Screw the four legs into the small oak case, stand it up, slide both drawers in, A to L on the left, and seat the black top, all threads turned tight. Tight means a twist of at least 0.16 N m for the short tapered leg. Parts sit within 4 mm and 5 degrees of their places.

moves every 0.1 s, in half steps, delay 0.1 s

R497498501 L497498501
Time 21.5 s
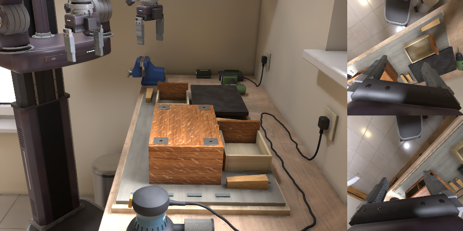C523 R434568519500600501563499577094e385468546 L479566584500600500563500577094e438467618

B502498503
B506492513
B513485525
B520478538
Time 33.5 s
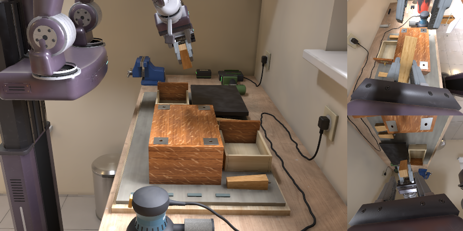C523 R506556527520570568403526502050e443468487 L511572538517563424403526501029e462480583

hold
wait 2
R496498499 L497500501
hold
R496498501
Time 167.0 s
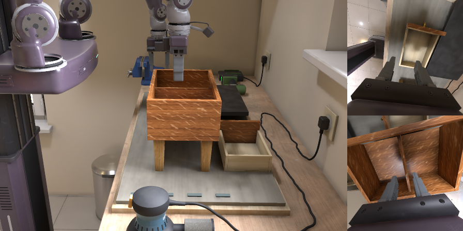C523 R505581510500600499498499400040e454479491 L487598598500600500600500502052e456480586

hold
hold
hold
hold
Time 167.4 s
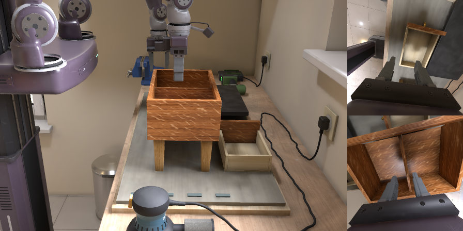C523 R505581510500600500498500400040e454479491 L487598598500600500600500502052e456480586

R497498497
R497498495
R497500495
hold
hold
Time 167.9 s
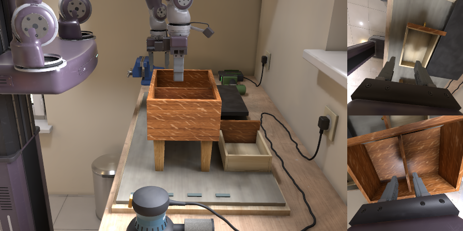C523 R505581510500600500498500400040e454479491 L486598598500600500600500502052e456480586

hold
R501522496500498500494
R504550493
R504566493
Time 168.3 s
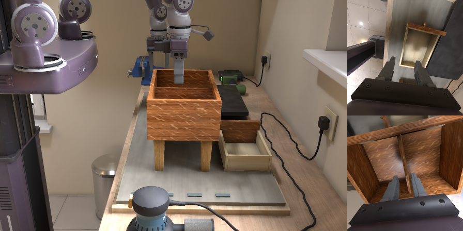C523 R505585509500600500499500400034e455480491 L486598598500600500600500502052e456480586

R501570496
R498566499
R497552501
R496530499
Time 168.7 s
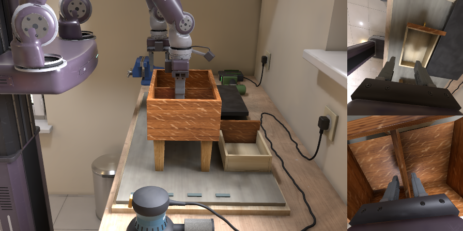C523 R506599509499600500499500400034e462488493 L487598598500600500600500502052e456480586

hold
hold
hold
R498498499501500498466
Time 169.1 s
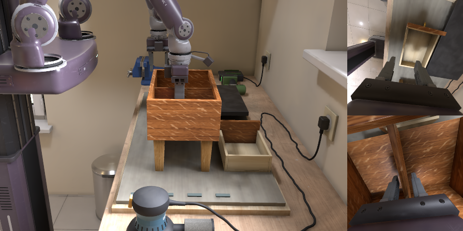C523 R506602509500600500499500400034e463490493 L486598598500600500600500502052e456480586

hold
hold
hold
hold
hold
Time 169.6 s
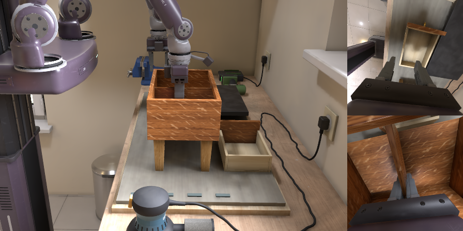C523 R506602509501600500499500400012e463490493 L487598598500600500600500502052e456480586

R498494499
R498486499
R498474499
R498460499500502500500
R492460499501516498500
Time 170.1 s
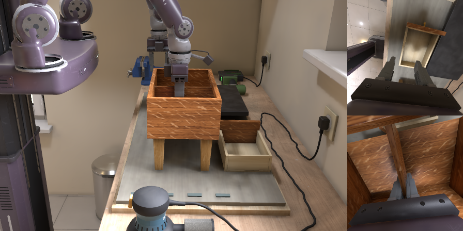C523 R506599509500600500499500400012e462488493 L487598598500600500600500502052e456480586

R482458498501532498500
R473462498500538500500
R471464497502540501500
R468468496502544501500
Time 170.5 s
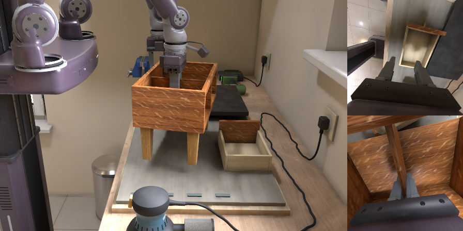C523 R502594508501600500474500403012e458484492 L487598598500600500600500502052e456480586

R468466496502546501500
R467466498500546500500
R465466497500546500500
R465466497502548501500
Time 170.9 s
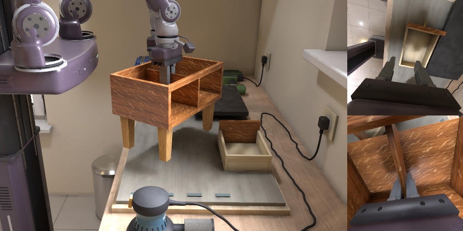C523 R496589508501600499440500420013e452479491 L487598598500600500600500502052e456480586

R465468497502552501500
R467468498500552500500
R467466498500552500500
R466466500502554501500
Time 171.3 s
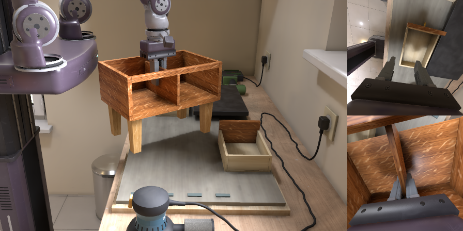C523 R489584507501600499413500451013e445475489 L487598598500600500600500502052e456480586

R465468499502556501500
R466468502502554501500
R469470505502554501500
R486484512502556501500
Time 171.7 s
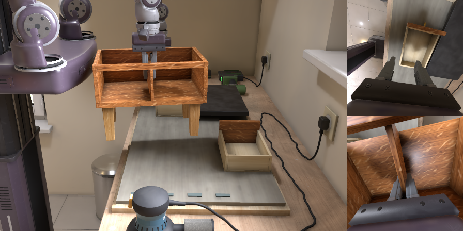C523 R482579508501600500400501493013e438471487 L487598598500600500600500502052e456480586

R505500518500556500500
R519510519500554500500
R524512516502552501500
R523512514503556499500
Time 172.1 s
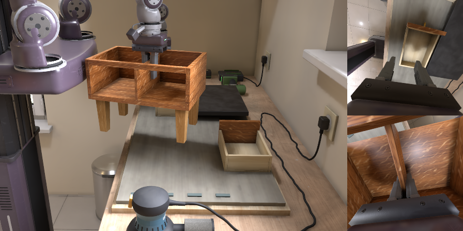C523 R484581511499600499406499535013e440472489 L487598598500600500600500502052e456480586

R524512512501556496500
R524512512503552499500
R524512510502550501500
R526512510501550498500
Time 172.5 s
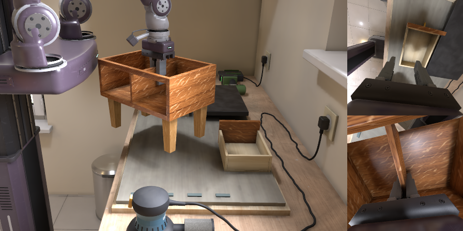C523 R490587514499600500431500572013e447476492 L486598598500600500600500502052e456480586

R528512511501548498500
R526512510503546499500
R524510510503546499500
R523510507501544498500
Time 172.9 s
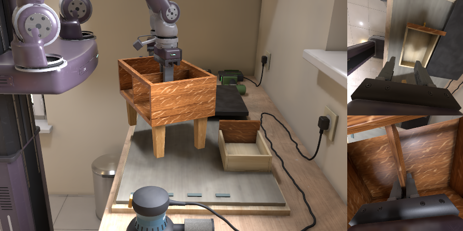C523 R496592516500600500464500593013e453481495 L487598598500600500600500502052e456480586

R520508509502540501500
R517504507503536499500
R513498504501532498500
R506494502501518498500
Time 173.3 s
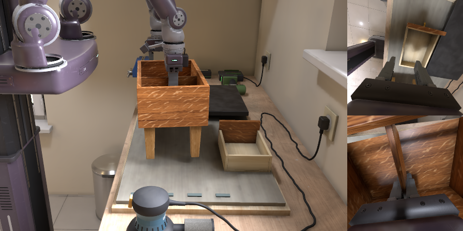C523 R502596518500600500498500600012e459486497 L487598598500600500600500502052e456480586

R498490499e513494504
Re511492504
R497486497500502500500
R496488499500502500500
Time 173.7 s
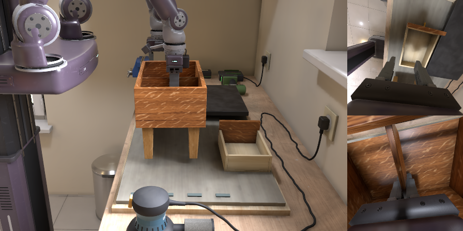C523 R502596518500600500500500600012e459486497 L487598598500600500600500502052e456480586

Re511492506
hold
hold
R497498497
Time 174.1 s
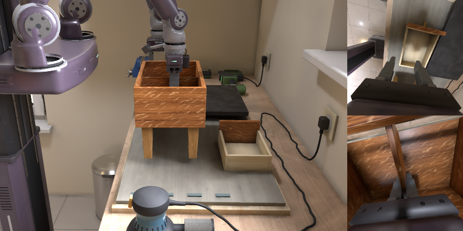C523 R502596518499600500500500600012e460486498 L487598598500600500600500502052e456480586

R497508497
R497510497
R498504499
R498502499
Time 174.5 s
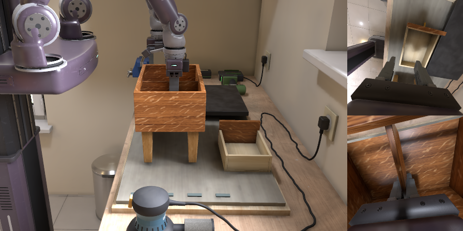C523 R502600518500600500500500600012e461488498 L487598598500600500600500502052e456480586

R496500499
hold
R496500499498502499524
hold
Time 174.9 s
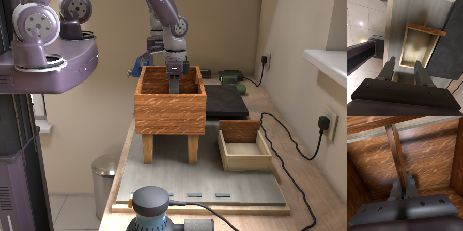C523 R502602518499600500500500600013e462489499 L487598598500600500600500502052e456480586

hold
hold
hold
hold
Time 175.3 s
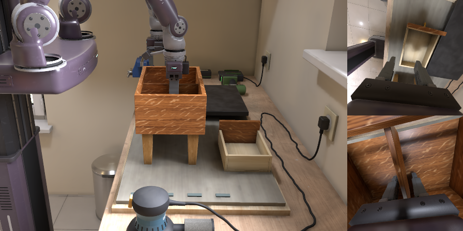C523 R502602518499600500501500600037e462489499 L486598598500600500600500502052e456480586

hold
hold
R497482497
R497460497
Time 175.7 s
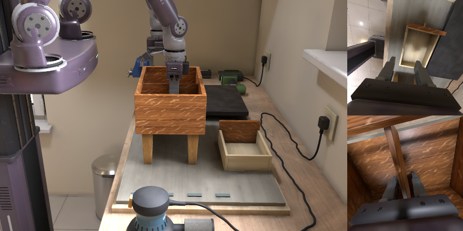C523 R501602518499600499501501600037e462489499 L487598598500600500600500502052e456480586

R497434497
R497418497
R497418497
R499430497500496500500
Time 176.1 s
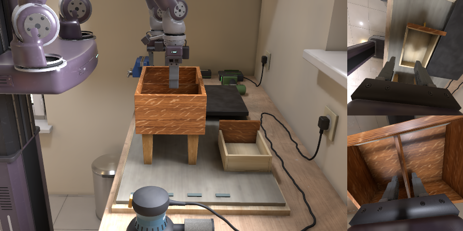C523 R501587518500600500501500600037e457482496 L486598598500600500600500502052e456480586

R505450497500480500500
R514466496499464497500
R523468495499454497500
R527462494499448497500
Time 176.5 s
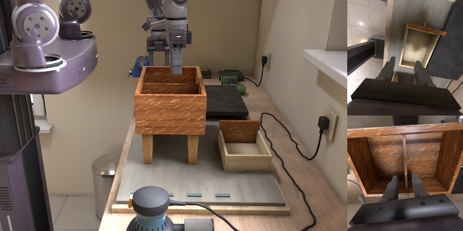C523 R504578518501600500483501598037e453477494 L487598598500600500600500502052e456480586

R535460494499446497500
R542462492497444495500
R551472491497440495500
R556482490497438497500
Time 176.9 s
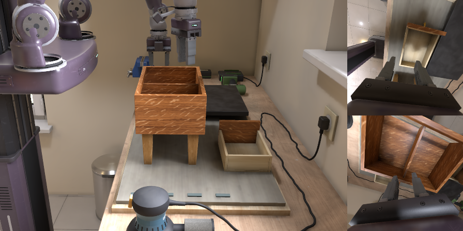C523 R514569516504600500440503580037e456476493 L486598598500600500600500502052e456480586

R558498489497436497500
R557512491495436494500
R555522492495434494500
R550530493495432494500
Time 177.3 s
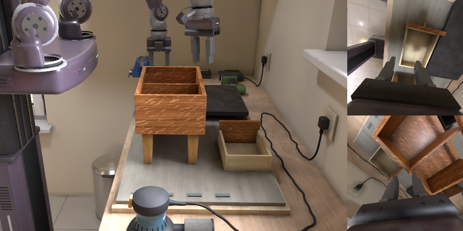C523 R525571515506600500413506548037e462480493 L487598598500600500600500502052e456480586

R546534494494432494500
R544538493494432494500
R544540493494432494500
R544542495492432493500
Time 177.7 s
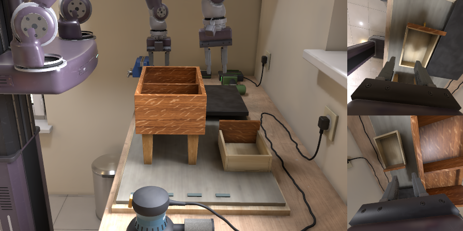C523 R536578514510600500400510499037e470488494 L486598598500600500600500502052e456480586

R542544501492432493500
R539546504492432493500
R533548508491434495500
R528550511491434495500
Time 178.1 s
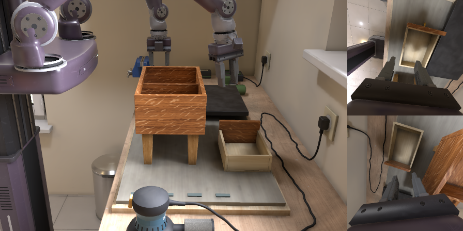C523 R545588514513599499414511450037e477497495 L487598598500600500600500502052e456480586

R523552514491436495500
R522554517490438493500
R519554519490440493500
R517554518491442495500
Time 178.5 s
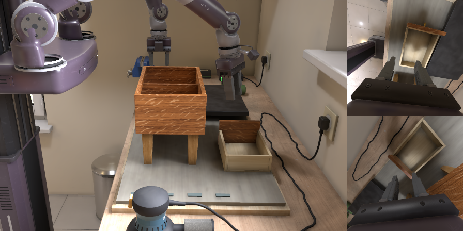C523 R551600517517599499446509416037e482508498 L487598598500600500600500502052e456480586

R515548513491444495500
R511544506491448495500
R506534502491452495500
R504522499493458496500
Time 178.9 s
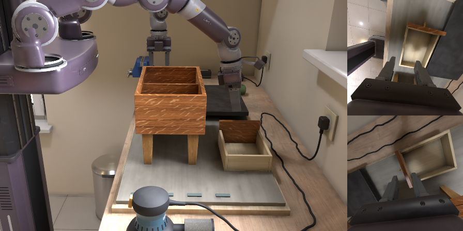C523 R554611520520598500484503401037e485517500 L487598598500600500600500502052e456480586

R501508498494474498500
hold
R498498499
hold
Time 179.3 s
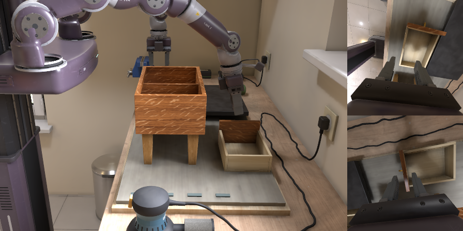C523 R554613520521598500500500400037e485520500 L486598598500600500600500502052e456480586

hold
hold
hold
L497498497
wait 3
R500518500
R502540501
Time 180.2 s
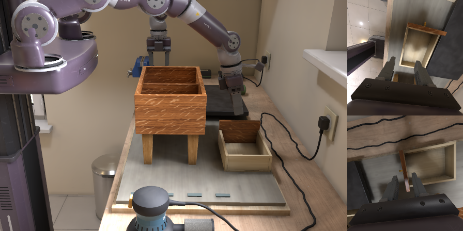C523 R554613520521598500499500400037e485520500 L486598598500600500600500502052e456480586

R504548499
R507546498
R507540498 L499498497
R504534499
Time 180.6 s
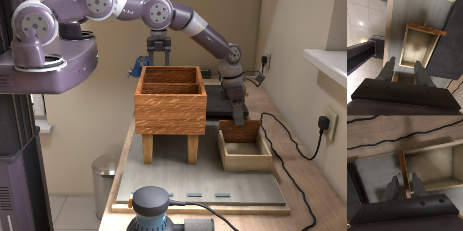C523 R556624520520598500499500400037e487532501 L487598598500600500600500502052e456480586

R503520499
hold
hold
hold
hold
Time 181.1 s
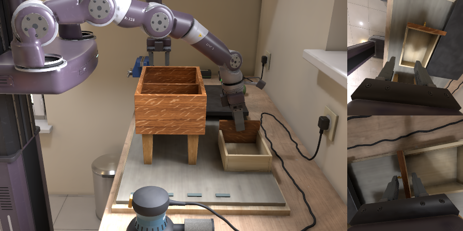C523 R557627520521598500499500400037e488535501 L487598598500600500600500502052e456480586

R497498497501500498464
hold
hold
hold
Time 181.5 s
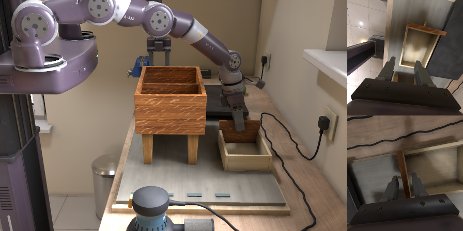C523 R557627520522598500499500400037e487534501 L487598598500600500600500502052e456480586

hold
R498498499
hold
hold
hold
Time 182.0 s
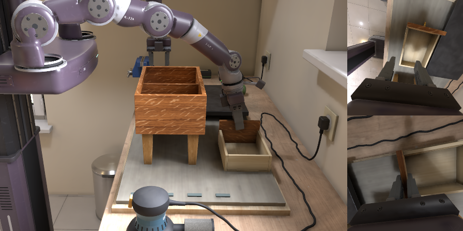C523 R557627520521598500499500400016e487534501 L487598598500600500600500502052e456480586

hold
R498492499 L515502505500480500484
R498484499 L534508511500460500500
R499468497 L553514519500448500500
R497458497 L566518523500444500500
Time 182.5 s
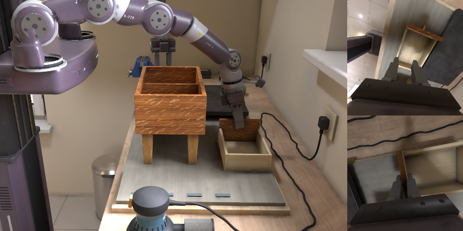C523 R557626520521598500499501400016e487533501 L492599600500600500598500521036e458482587

R495458494 L572520525500438500500
R494466492 L574520525501436498500
R492468487 L574520525501434498500
R493462483 L576520524501432498500
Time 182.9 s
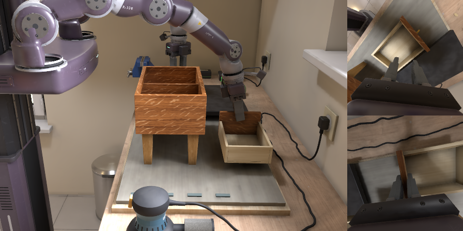C523 R556618519522598500499501400016e487526500 L508604606499600500578501562036e468490591

R491458481 L576522524501432498500
R491456482 L576522526501434498500
R491454482 L574520525501438498500
R491454481 L568516524501442498500
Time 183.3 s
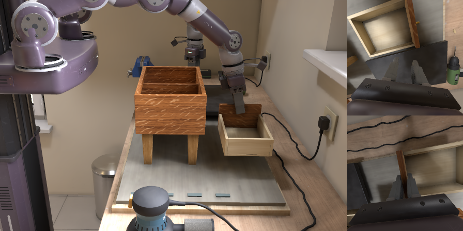C523 R555609516522598500499501400016e485515497 L527610612499600500534501594036e479506595

R490454480 L553512517501446498500
R490454480 L536508511501452498500
R490452480 L518504504501472498500
R489454482 L504500499501490498500
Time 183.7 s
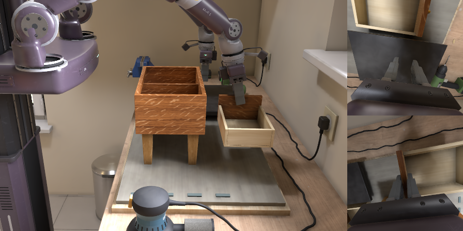C523 R554601512522598500499501400016e483509495 L535612615499600500503500600036e483513596

R489454482 L499496497
R491454481
R493454481
R491456481
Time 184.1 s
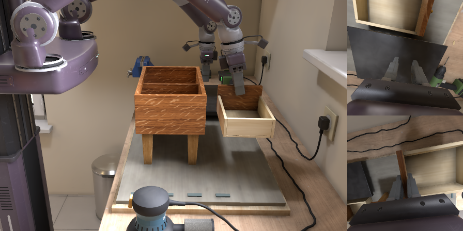C523 R553591509522598501499501400016e480502493 L536612615500600500501500600036e483514596

R491454481
R491454481
R490454480
R490454480
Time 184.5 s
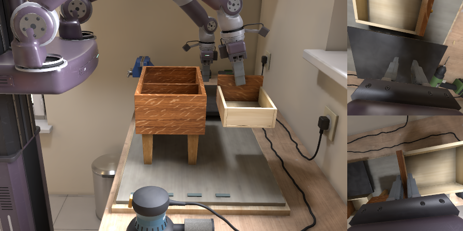C523 R552582505522598500500501400016e478495491 L536612615500600500501500600036e483514596

R489456482
R486456483
R484454484
R483456486
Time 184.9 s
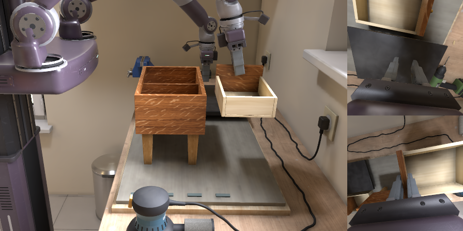C523 R550573502522598501500501400016e474489488 L536612615500600500501500600036e483514596

R488472492
hold
hold
hold
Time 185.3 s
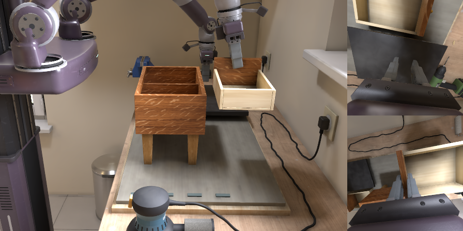C523 R548569501521598501500501400016e472486487 L536612615500600500501500600036e483514596

R487480494
R478464491
R469456490497502501500
R466460494499506502500
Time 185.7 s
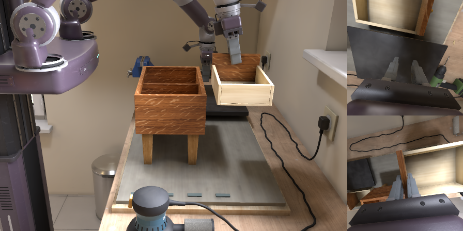C523 R546565500522598500499501400016e469483487 L536612615500600500501500600036e483514596

R465464499504520501500
R464468501508534501500
R461472504510544501500
R458474506511548504500
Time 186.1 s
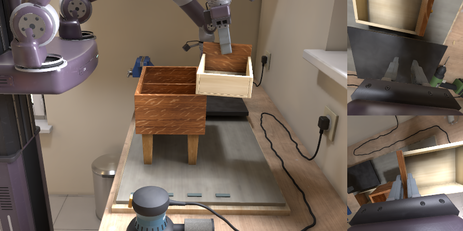C523 R538557500521598501476506403016e461475486 L536612615500600500501500600036e483514596

R455476509511548504500
R455480511511550504500
R454484513511552504500
R453488515511554506500
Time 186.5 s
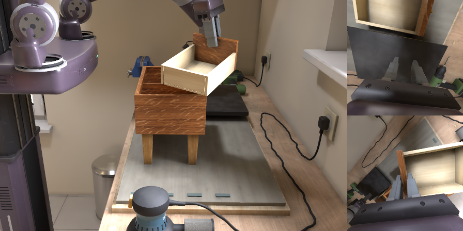C523 R529553503519598503442514420016e454471485 L536612615500600500501500600036e483514596

R455490515511556506500
R455492515513558506500
R455492517513560506500
R453492517513560506500
